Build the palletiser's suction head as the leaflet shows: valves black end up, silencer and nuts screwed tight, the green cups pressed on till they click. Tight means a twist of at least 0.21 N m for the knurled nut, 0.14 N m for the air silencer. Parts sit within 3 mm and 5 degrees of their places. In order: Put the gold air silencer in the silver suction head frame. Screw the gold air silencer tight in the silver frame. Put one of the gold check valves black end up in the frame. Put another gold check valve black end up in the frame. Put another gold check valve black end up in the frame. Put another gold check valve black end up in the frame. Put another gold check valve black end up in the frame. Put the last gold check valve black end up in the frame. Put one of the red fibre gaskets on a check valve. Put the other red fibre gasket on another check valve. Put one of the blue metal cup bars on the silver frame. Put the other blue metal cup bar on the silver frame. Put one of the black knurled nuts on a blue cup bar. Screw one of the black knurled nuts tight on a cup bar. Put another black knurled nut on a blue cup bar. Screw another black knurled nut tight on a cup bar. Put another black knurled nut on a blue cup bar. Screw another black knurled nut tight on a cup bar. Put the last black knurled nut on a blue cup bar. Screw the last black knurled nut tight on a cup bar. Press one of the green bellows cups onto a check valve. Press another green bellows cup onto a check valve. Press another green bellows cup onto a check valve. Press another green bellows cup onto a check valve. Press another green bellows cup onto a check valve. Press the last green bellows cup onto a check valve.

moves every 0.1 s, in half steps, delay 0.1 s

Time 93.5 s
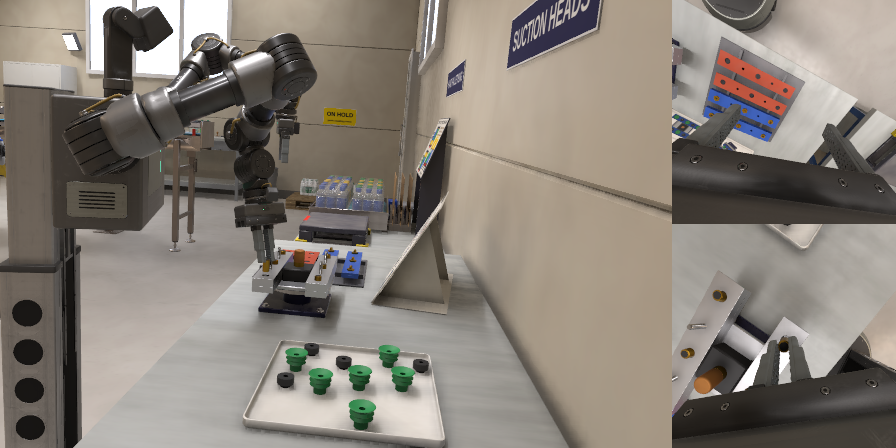C510 R465580568520596478426500432014e473474541 L458533707500600500483500599110e396454715

R500508500
R499516498
R499522498
R500524500
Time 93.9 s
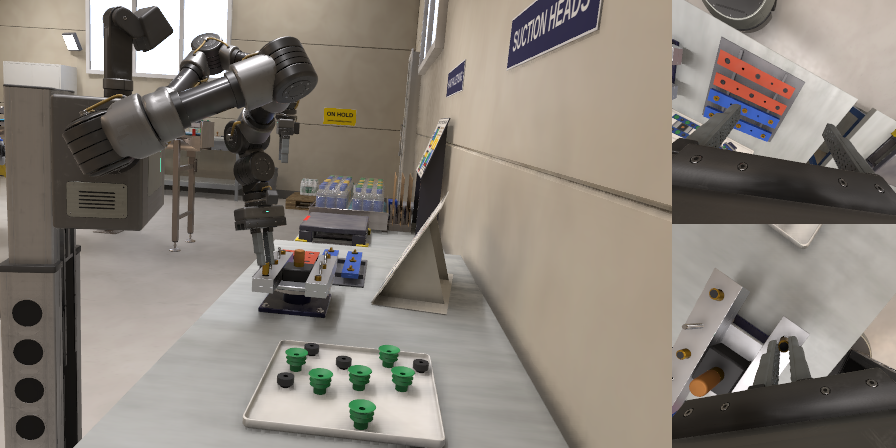C510 R465583567520596478426500432014e474477542 L458533707500600500483500599110e396454715

R500522500
R500518500
R500512500
hold
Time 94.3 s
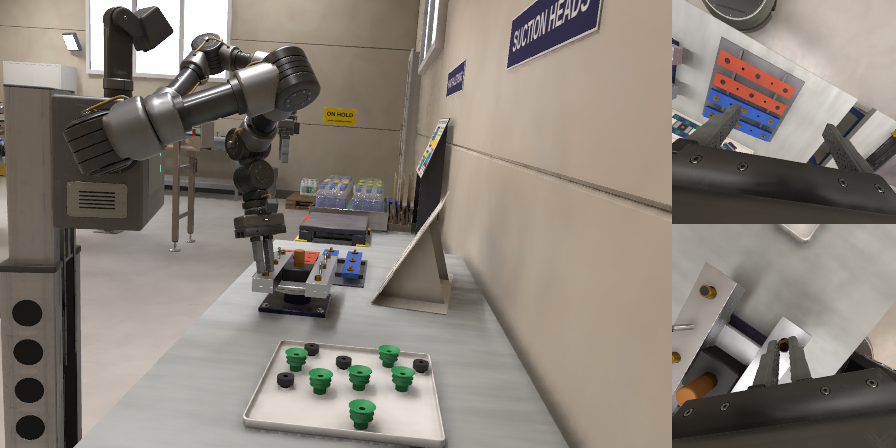C510 R465587568520596478426500432014e475480544 L458533707500600500483500599110e396454715

hold
R500500500500500500513
hold
hold
hold
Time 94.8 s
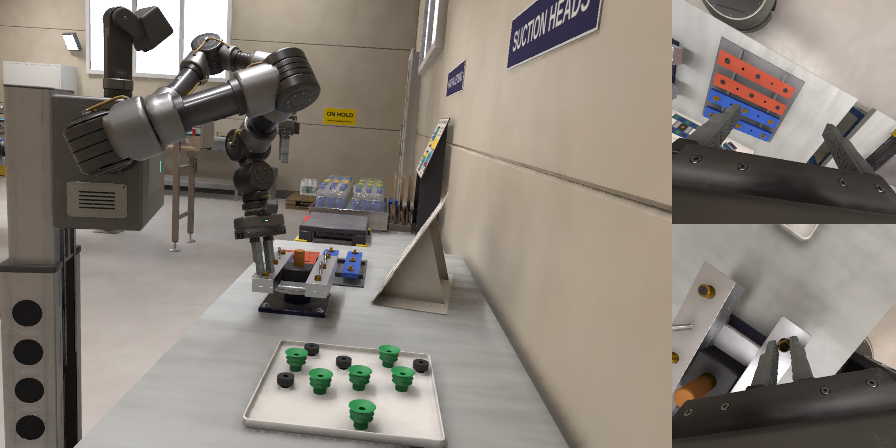C510 R465587568520596478426500432027e475480544 L458533707500600500483500599110e396454715

R499498498
R501486496
R506474487
R520472461503500503500
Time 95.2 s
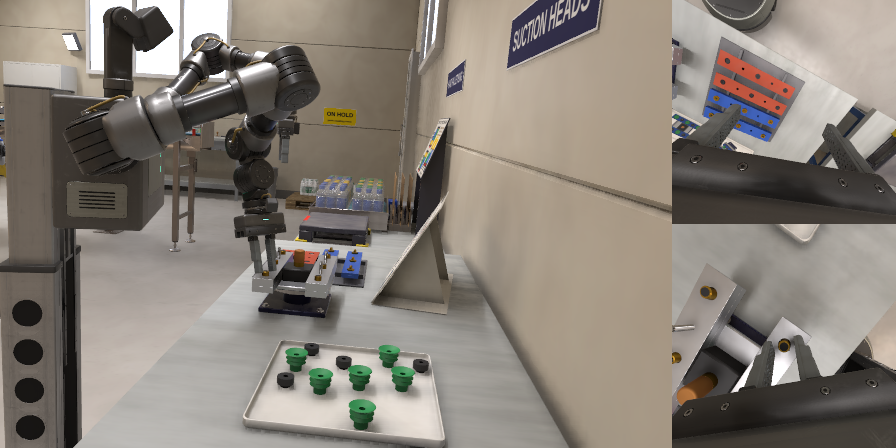C510 R465584567520596478426500432027e474478542 L458533707500600500483500599110e396454715

R535478432506500506500e506478392
R547482405509500507500
R548486391509500507500
R542486385509500507500
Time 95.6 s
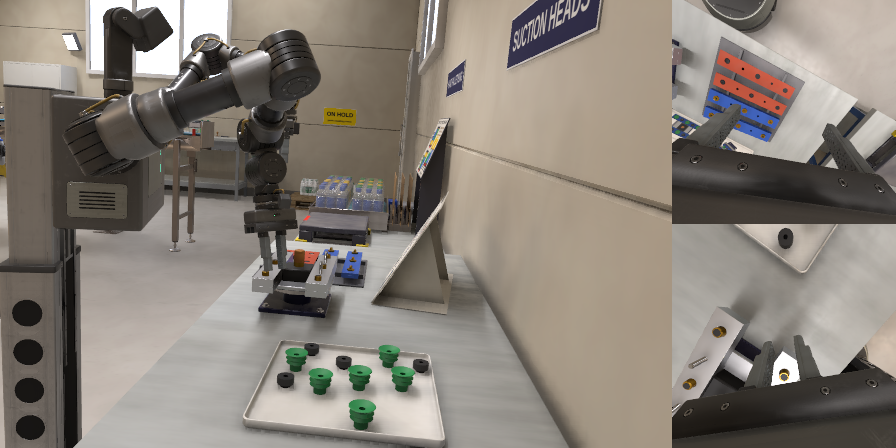C510 R474580549515597483427500432027e475475514 L458533707500600500483500599110e396454714

R534486386507500508500e471504334
R525486385507500508500e455506344
R518484383509500507500e440510349
R508486380509500507500e428514356
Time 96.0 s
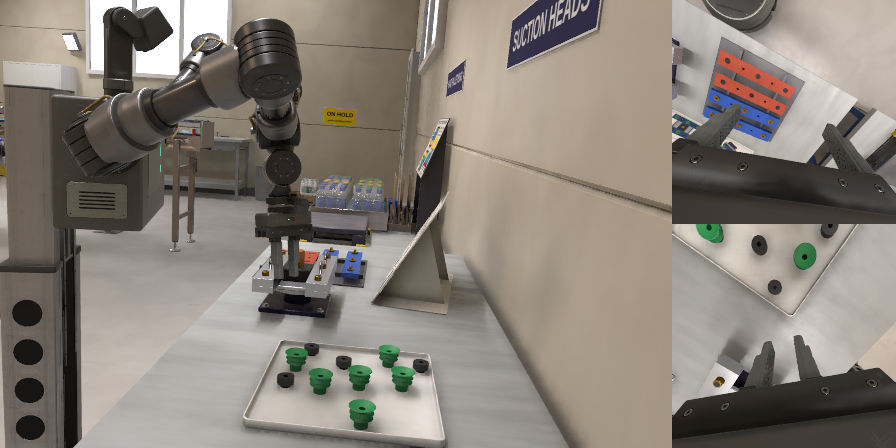C510 R480577526509599490427500432027e467477481 L458533707500600500483500599110e396454715

R501486377509502507500
R491486380507500508500
R486486384507500508500
R483488398507500508500
